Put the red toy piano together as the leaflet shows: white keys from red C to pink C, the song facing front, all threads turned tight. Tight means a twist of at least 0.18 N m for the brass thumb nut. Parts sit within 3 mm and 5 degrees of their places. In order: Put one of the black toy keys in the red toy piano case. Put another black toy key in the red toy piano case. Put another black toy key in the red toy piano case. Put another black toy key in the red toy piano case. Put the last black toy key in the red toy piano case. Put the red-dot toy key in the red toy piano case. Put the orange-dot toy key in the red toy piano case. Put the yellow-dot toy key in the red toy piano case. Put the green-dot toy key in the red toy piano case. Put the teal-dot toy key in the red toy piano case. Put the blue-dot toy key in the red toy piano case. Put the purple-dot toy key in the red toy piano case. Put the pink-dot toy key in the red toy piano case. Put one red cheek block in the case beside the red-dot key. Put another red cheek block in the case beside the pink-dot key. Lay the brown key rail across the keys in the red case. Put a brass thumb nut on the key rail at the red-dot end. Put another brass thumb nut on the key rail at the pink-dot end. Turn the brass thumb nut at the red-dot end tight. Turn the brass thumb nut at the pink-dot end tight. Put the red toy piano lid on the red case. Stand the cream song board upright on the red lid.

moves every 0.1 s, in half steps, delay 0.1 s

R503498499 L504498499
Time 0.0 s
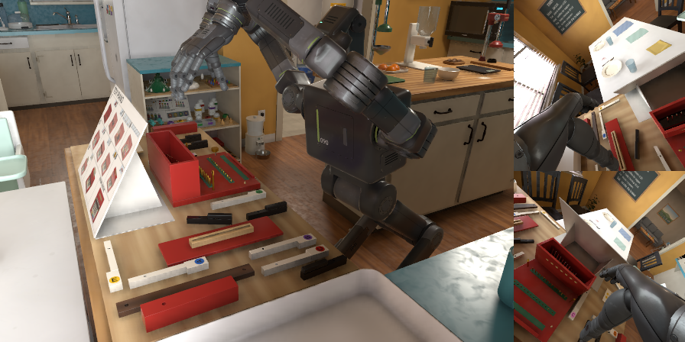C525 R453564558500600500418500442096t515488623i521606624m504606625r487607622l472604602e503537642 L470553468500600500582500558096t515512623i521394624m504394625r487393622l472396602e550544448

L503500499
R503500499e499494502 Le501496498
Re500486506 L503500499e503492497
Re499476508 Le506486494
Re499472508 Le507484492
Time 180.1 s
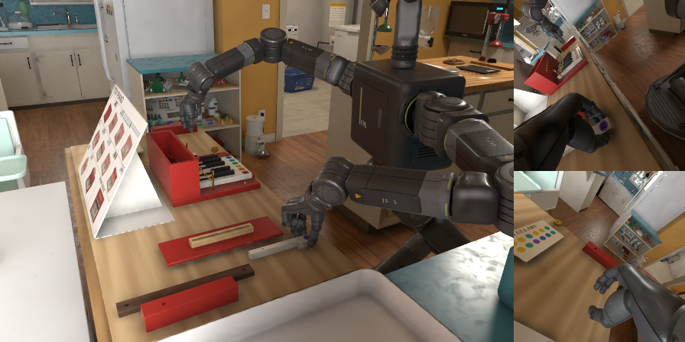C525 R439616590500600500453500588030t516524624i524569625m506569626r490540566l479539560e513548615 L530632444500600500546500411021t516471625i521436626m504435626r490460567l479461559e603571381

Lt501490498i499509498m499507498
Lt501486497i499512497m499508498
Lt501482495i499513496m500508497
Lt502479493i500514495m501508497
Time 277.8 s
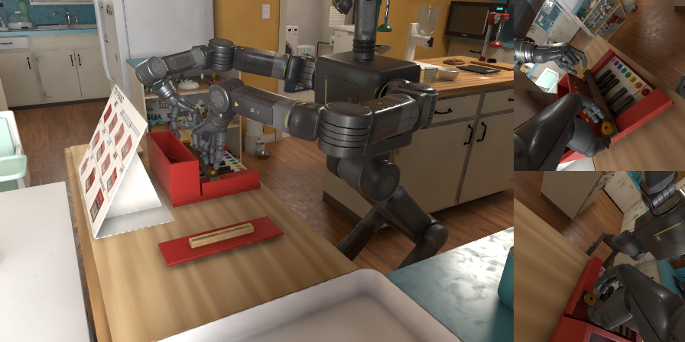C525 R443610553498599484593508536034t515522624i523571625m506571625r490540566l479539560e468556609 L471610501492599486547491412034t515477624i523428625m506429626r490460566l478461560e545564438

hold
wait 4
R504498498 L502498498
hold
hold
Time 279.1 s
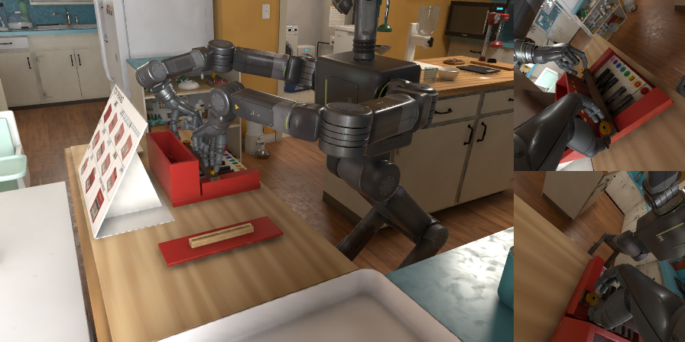C525 R443613553498599484593508537034t515522624i523571625m506571625r490540566l479539560e468557608 L471613501492599486547491412034t515477624i523428625m506429626r490460566l478461560e545564438

R504510500 L502512498
R502502500
hold
hold
Rt500504500i500495500m500495500 Lt500495500i500505500m500506500
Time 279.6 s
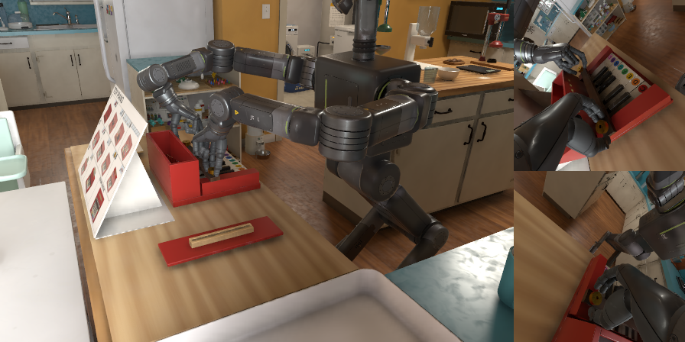C525 R443615553497599484593509537034t515522624i523571625m506571625r490540566l479539560e468557609 L471615501492599486547491412034t515477624i523428625m506429626r490460566l478461560e545566438

R504498498500504500500t500509500i500491500 L504498500500504502500i500510500
R504498498500526500500i500496500m500495500 L504498500500526502500t500495500i500504500m500506500
R504498500500552500500t500503500i500495500m500495500 L504498498500552500500t500495500i500505500m500505500
R504498500500576500500t501506499i500496499m500496499e508500546 L504498498500576498500t499500500i500501500m500502499
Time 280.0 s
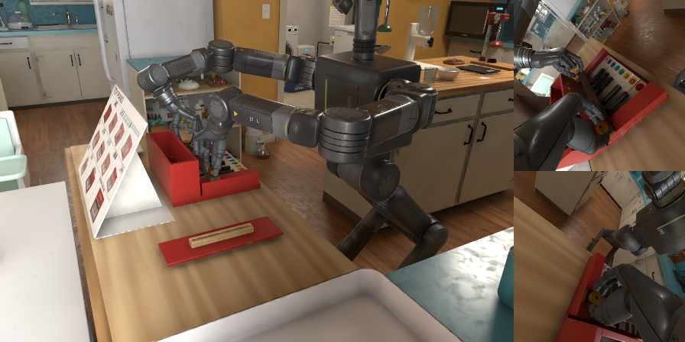C525 R443615553495599484596509526022t514528624i524566625m506566625r490540566l479539560e468557610 L471615501490599487536492407023t516472624i523434625m506434626r490460566l478461560e545567438

R506498500500588500500t503523492i498488496m500490495r500500497l500500498 L506500498500588500500t500488497i499508498m500507497r500500499l500500499
R506496498498594500500t505536484i497482493m499485492l501500497 L506498496500596500500t502476491i498513496m500512494r500500497l501500497
R508496498498596500500t504529488i498486495m500488494r500500497e523500573 L504498496500598500500t502472489i498514495m500513494e451506558
R508494496498598500500t505531487i498485495r500500497l501501497e527494571 L504498496500598500500t502472488m500514494r500500497l501499497
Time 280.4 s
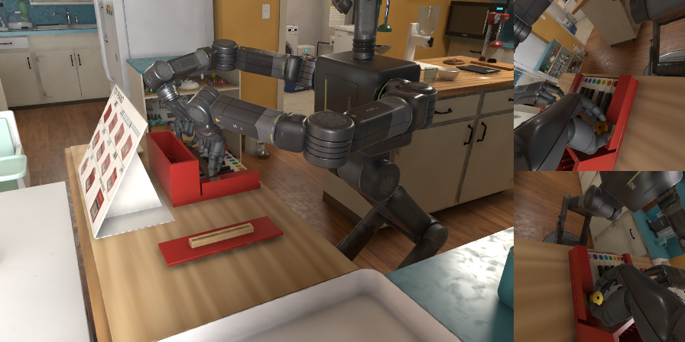C525 R443616553487599490594509466017t514530624i523563625m505562624r491540564l479539557e470558621 L471615500485599495476492403018t516469624i523437625m506436625r490460564l479461558e539572444

R508494494500596500500t506532485i498484494m500487494e531492567 L504496496500596502500t502470487i498516494m499516493r500500497l501499497
R506494496500586500500i497485494m499488494r500500497l500500498e526492553 L504496496498586502500i498515495r500500497
R506494496498570502500t505527488i497487495m499490495r500500497l500500498 L504496498498570502500t501471488i498514495m499515494r500500497l500500498
R508494496498542502500t505524490i497488496m500491496l500500498 L504496498498542500500t500474490i498512496m500513495r500500497l500500498
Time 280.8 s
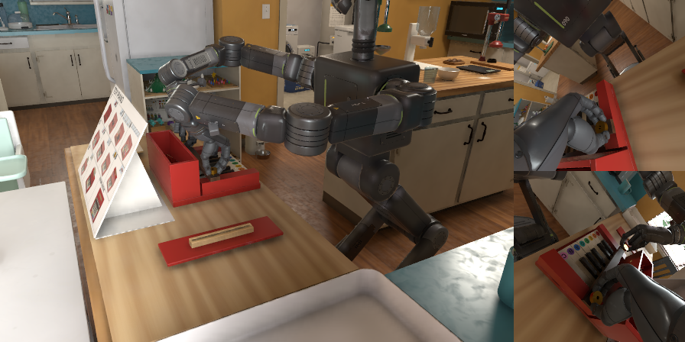C525 R443616553484599500555509417017t514531623i524563625m506562624r491540560l479540555e476556634 L471615500484599506424492435016t517469624i524439625m505437625r490460561l479460554e529571457

Rt504523492i498489497m500492497r499501497l500501498 L504496500498518500500t499478492i498510497m500511496l500500498
R506494496l500501498 Lt498481494i499507498m501509497r500499498l500499498
Rt504524491i498489496 Lt498485495i499506498m501507497
Rt504523491m500493497r500501499l500501499 L504498500t498487496i499504498m500506497r500499499
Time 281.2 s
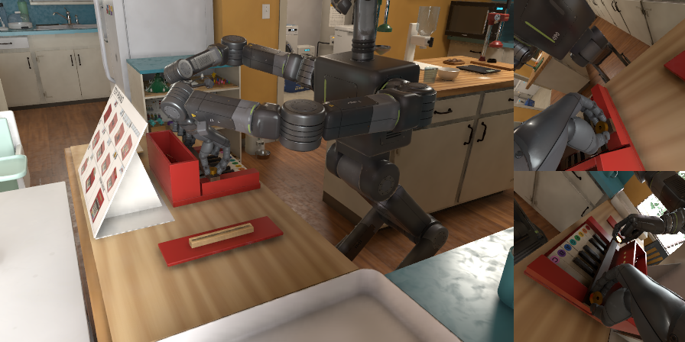C525 R443616553484599501544508411017t514530624i523563625m506562624r490541557l479541552e478556638 L471615500486599507416492446018t517470624i524439625m506437626r490460558l479460552e527570462

Rt502512497i499495499m500496499 Lt499493498i499502499m500503498
Rt500500501i501500500m500499500r500500501l500500501 Lt501499500i500500501m499500500r500501501l500501501
R506494498502478500500t500499500i500501500m500501500r500499501 L504498500500480502500t501500500i500499500m500499500
R506496500502446500500t500499500i500502500m500502500 L504498502500448502500t501501500i500499500m500499500
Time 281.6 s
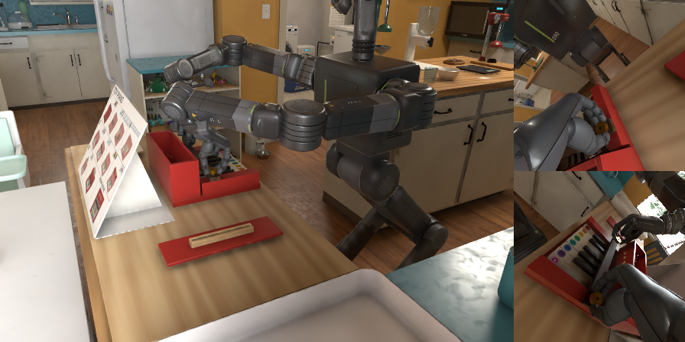C525 R444615553484599501545508411020t514527625i524563625m505562625r490541557l478541552e478556638 L471615500485599507417491445020t517472625i524438625m506436625r491460558l478460552e527570462

R502498500502416500500t500499499i500503500m500503499e471506445 L504498500500416500500t500501499i500498499m500498500e539508436
R500498500500392502500t500499499i500503500m500503499 L502498502500392500500t500502499i500497500m500497500
R500496500500380502500t500497499i500504500m500504500r500500502l500500502e466502411 L502498502500380502500t499504500i500494500m500495500r500500502l500500502e558500421
R500498502500376500500t501498500m501504501r500500504 L502498502502378502500r500500503l501502503
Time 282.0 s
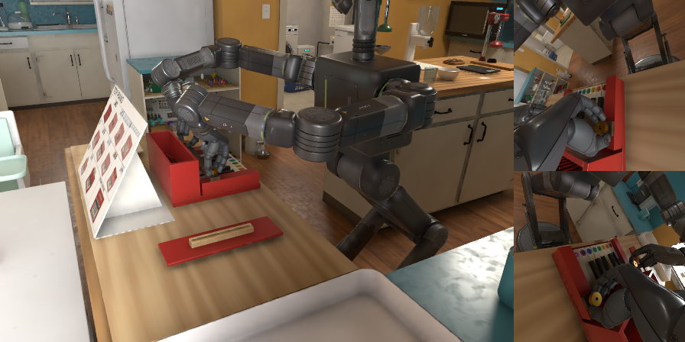C525 R444615553485599492588509453026t514525624i523566625m505566624r490540558l478541553e473557628 L471616500484599496463490408025t517474624i524435625m506433625r491460558l478460553e534571450

R500496502502384500500i500503500r500499504l501498503e476498411 L502496502502384502500t499502500r500501503l501501505e551476444
R500500504502398500500r500500505l500499503 L500496504502398502500t499500500r500500502
R498498502502422500500m500501501r500500504l500500503 L500494504502424502500r500500502l500499503
R500498502502458500500r500501503l500500503 L502496504502460502500r500500502l500500502
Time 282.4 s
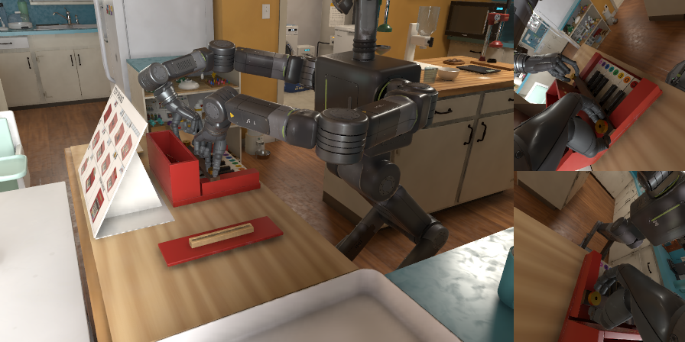C525 R444615553495599484596509526031t515523624i523570625m506569625r490540563l478540556e468558612 L471615500490599486536491407031t516477624i524431625m506430625r491461562l479461557e544568439

Rr500500502 L502498500
L502498500500498500500r499500502l500500501
hold
Rt500501501i500499501m500497500l501499501 Lt500498500i500501500m500502500r500499502
Rt500504501i500496501m500494500 Lt500495500i500503500m500505500
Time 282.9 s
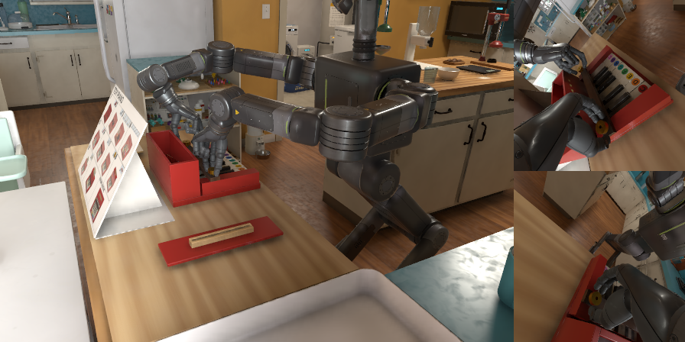C525 R444615553497599484592509537031t515523624i523570625m506570626r490540566l478540559e468558609 L471615501491599486547491412031t515476624i524431625m506430625r490461565l479461559e545566438

R502498500500504500500t500504500 L504498500500504500500r500499501
R502498500500524500500t500506500i500493500m500495500e502494510 L504498498500524500500t500496500i500503500m501505500
R504498500500550500500t500504499i500496499m500498499 L504500498500548500500t500496500i500503501m501504500
R506496498500572500500t501517495i499491497m500492496r500501498l500501498 L504500498500572500500i500503500m500500499
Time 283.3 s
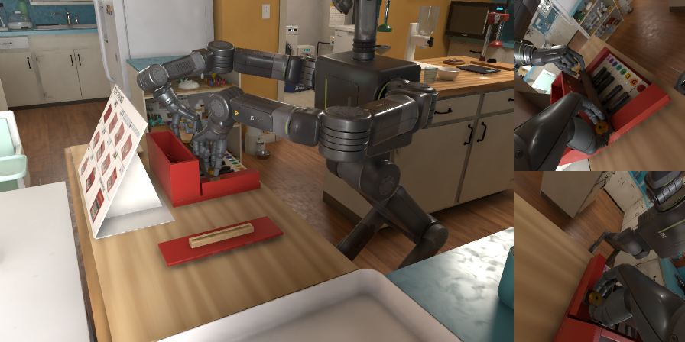C525 R443615553496599484595509531022t515527625i523565626m506564626r490540566l479539560e468557609 L471615501491599486541491409023t515472624i524434625m506434626r490460566l479461560e545567438

R506496498500588500500t504530488i498485494m499486493r500500497l500500497 L506498498500588500500t500495499i500502500m500504499e468520534
R506496500500596500500t506534486i498484494m499486493r500500497l501500497 L506498496500596500500t501479493i498509497m499512495r500500498l500499498
R506496500498596500500i497484494m499487494r500500497l501500497e523496573 L504498496500596500500t502473489i498512496m499516494r500500497l501500497
R508494498498596502500t507531487m500488495r500500497 L504498496500598500500t502477491i498510496m500514494r500500497l501500497
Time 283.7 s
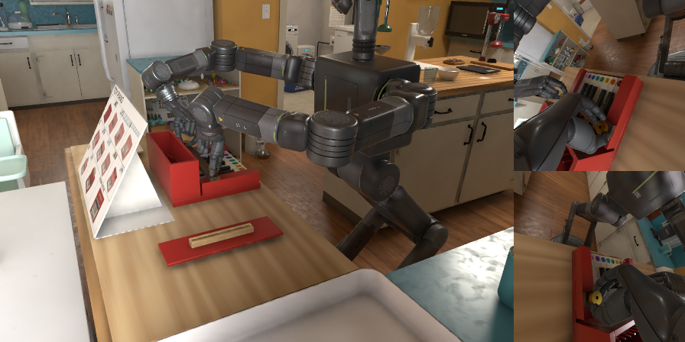C525 R443616553488599489597509476016t513530624i524563625m506560624r490540563l479539557e470558621 L471615500485599493486491401019t516469624i524436625m506435626r490460566l479461559e539571444

R508494498500596502500t507528489i497486495m500490496r500500497l500500498 L504496498498596500500t501476491i499511496m500515494r500500497l501499497e451490572
R508496498500588500500t507525491i499488496m500492497r500500497l500500498 L504496498498588500500t501474489i498512496m500516493r500500497l501500498
R508496498498574500500t506521493i499490497m500493498l500500498 L504496498498574500500t501471488i498512496r500500497l500500498
R508496498498546500500t506518494i499491497m500495498r500501497l500501498 L506496498500546500500r500500497l500500498
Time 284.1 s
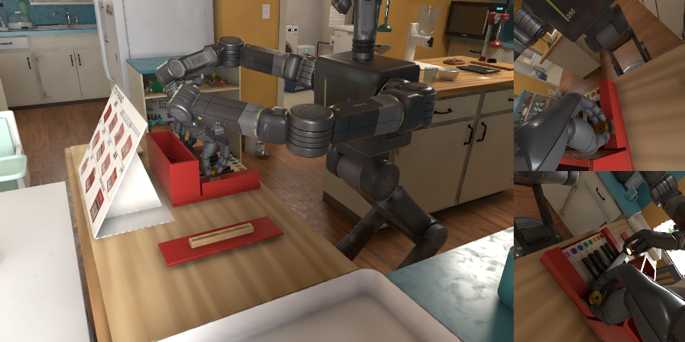C525 R443615553483599499562510422017t513530624i523563625m506560624r491540560l479539554e476556634 L471615500484599504429492430017t517469624i524437624m506437625r490460562l479460555e529570457

Rt506515496i498493498m500496499 L506496498t501473489i499511497m500514494l500500498
Rt506513497i499494499m500497499l500501499 Lt500475490i499509497m500513495r500499497l500499498
Rt505512497r499501499l500501499 Lt500477492i499508498m500512496l500499498
Lt499480493i499506498m500511496
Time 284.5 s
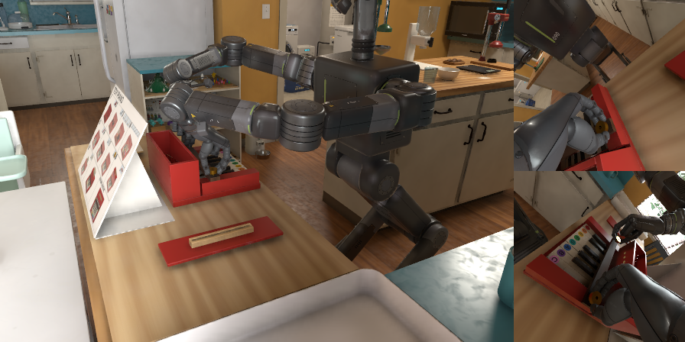C525 R443615553484599501544509411018t514529624i524563625m506561625r491541557l479540552e478556637 L471615500486599508416492446017t517470624i524438625m506437626r490460558l479460553e527570462

Rt503507498i499497499m500498499 Lt499489497i499503499m500506498
R510496500t500501500i499500500m500499500r501499500l500499501 L506498500498498502500t500499500i500501500m500501500r500500501l500501501
R510496500502482500500t500499500i500501500m500501500e495496488 L506498500498484502500t500501500i500499500m500499500
R508496502502450500500t501499500i500502500m500502500e485502473 L504498500498452502500i500498500m500498500
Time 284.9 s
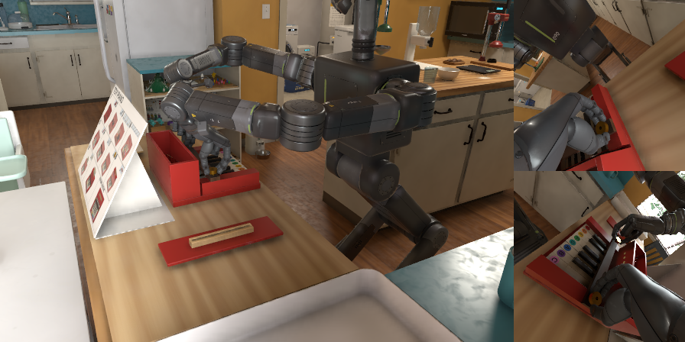C525 R443615553484599501545508411020t513527625i523564626m506561625r490541557l478540552e478556637 L471615500485599507417492445020t516472625i524437625m507436626r490459558l478460552e527570462

R506498502502418500500t501499500i500503500m500502500e474506449 L504498500498418502500t500500499i500497500m500497499e535506438
R502498502500394500500t501499500i500503500m500502500 L502498500500394502500t501501499i500497500m500497499
R500498500500382500500t501496500i500504500m500506500r499500503l501500502e464506414 L502498502502380502500t500504499i500495500m500495499r500500502l501500502e560500419
R498498500500378500500r499499504l500500502 L502498502502376502500t499504500m500496500r500502503l501501504
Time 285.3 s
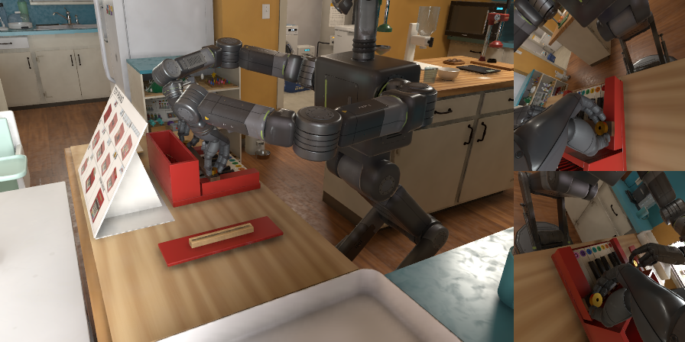C525 R444615553485599492587509451026t514525625i523567626m506564625r491540557l478540552e473557629 L471615500484599496460490409025t516474624i524434625m507433625r490459558l478460553e533571451

R498498500502382500500t501498500r499501505l500499505e476500409 L502496504502382502500t499502500m500498500r500501506l500501503
R500498502502396500500t501501500r500500505 L500496504502396502500
R500498502502418500500r500500504l501499504e489494440 L500496504502418502500l500500502e525466477
R500498502502456500500r500500502l501500502 L502496504502456502500r500500502
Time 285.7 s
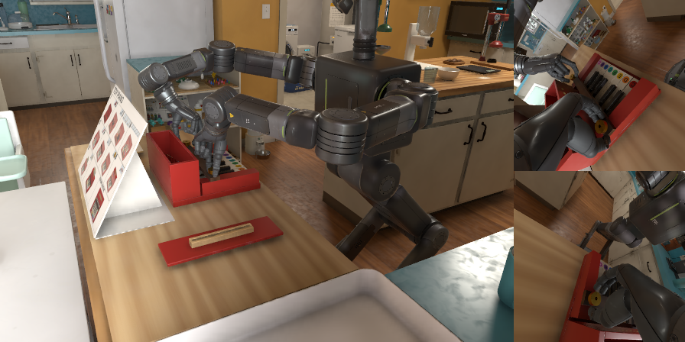C525 R444615553495599484596509525031t515523625i523569626m506569625r490540563l478539557e468558612 L471615500490599486535490407031t516476624i524431625m507430625r491461564l478461556e544568439

Rr500500502 L502496502502484502500r500499502
R502498500500498502500l500500501 L502498500l500500502
hold
hold
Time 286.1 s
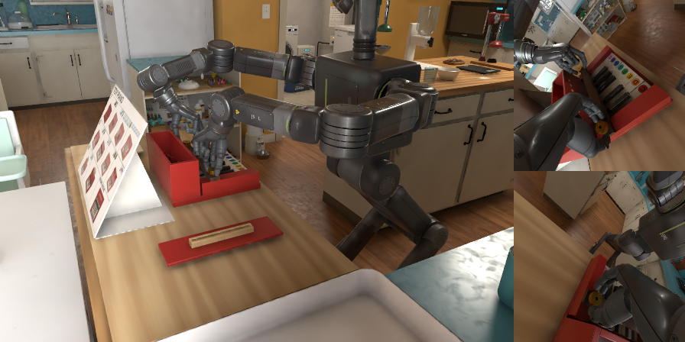C525 R444615553497599484592509537031t515523625i523569626m506569625r490540566l479539559e468557609 L471615501491599486547492412031t516476624i524431625m507430625r491460566l478461559e545565438

Rt500503500i500497500m501498500 Lm500501500
R502496500500506500500t500506500i500494500m501495500 L502498500500506500500t499496500i500503500m500505500
R502498500500528500500t500506500i500494500m500495500 L504498498500526500500
R504498500500552500500t500505500i500496500m500495500 L504498498498552500500i500503500m500505500
R506498500500574500500t501510497i499495498m500497498r500500499l500500499e508500546 L504498498498574500500t500497501i500503501m499500500
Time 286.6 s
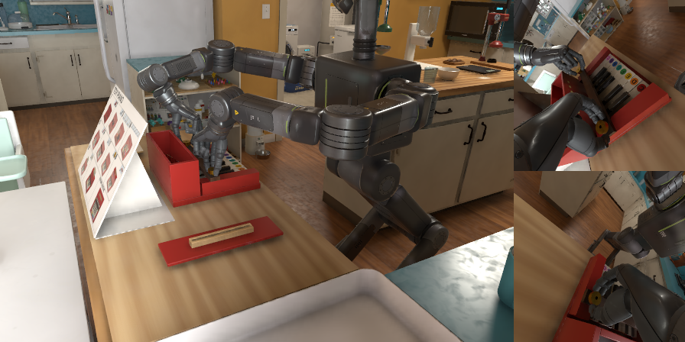C525 R443615553496599484595509530023t515527625i524565626m507565625r490540566l478539560e468557610 L471615501490599486541492409026t515474624i524433625m507434625r491460566l478461559e545566438

R506498498500588500500t503523492i498489496m499492496r500500497l501501498 L504498498500588498500i500503501
R506496498500594500500t505529489i498486495m499490495l501501497 L506498498500594498500t500496500i500504500
R508494498498596500500t506529488i498486495m499490496r500500497e523498571 L506498496500596500500t501493498i499504499m500505499e451506556
R508494498498596500500t507529488i498485495r500500497l501500498e527492571 L504498496500596500500t502478492i498510496m500512496r499500497l501499498
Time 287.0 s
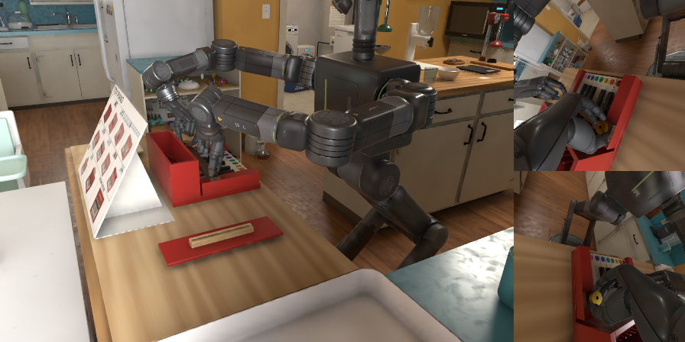C525 R443616553488599490596509474017t513530624i523563625m506561624r490540564l479539558e470558621 L471615500485599493485491402022t515471625i524435626m506433625r491460566l478461559e539571444

R508494498498594500500t507528489i498486495r500500497l500500498e527490567 L502496496500596500500t503467485i498516494m500517493
R508494498500586500500t507526490m500493497r500500497l500500498 L504496498500586500500t502469486i498515494r500500497l501499497
R510494496500570500500t507524491i498488496m500494498r500500497l500500498 L504496498498572502500i498515495m500517493r500500497
R510494498498542502500t507521493i498490497m501496498l500501498 L506496500498544502500t501470487m499516493l500500498
